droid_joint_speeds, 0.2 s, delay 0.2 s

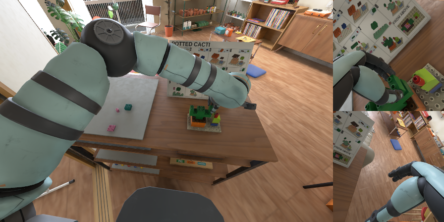R joints 112 96 -66 107 -132 124 -164, 448 -368 377, -8 3 -100, 90 -42 -8, 81, tips 13 -10 103, 18 89 104, 3 90 105. L joints 121 12 -101 82 98 -79 124, 492 -140 121, 0 1 -100, -100 1 0, 27, tips 12 -18 105, 20 -57 106, 5 -58 105. Torso joints 231. Base. Head 7 43. Camera 147 8 500, 62 9 -78, 12 -99 -2

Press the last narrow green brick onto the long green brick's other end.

[0.00, 0.00, 0.00, 0.00, 0.00, 0.00, 0.00, 0.00, 0.000, 0.000, 0.000, 0.000, 0.000, 0.000, 0.000, 0.000, 0.000, -0.01, 0.00, -0.01, 0.01, -0.02, 0.01, 0.01, 0.85, 0.000, 0.000, 0.000, 0.000, 0.000, 0.000, 0.000, 0.000, 0.000, 0.000, 0.000, 0.000, 0.00, 0.00, 0.00]
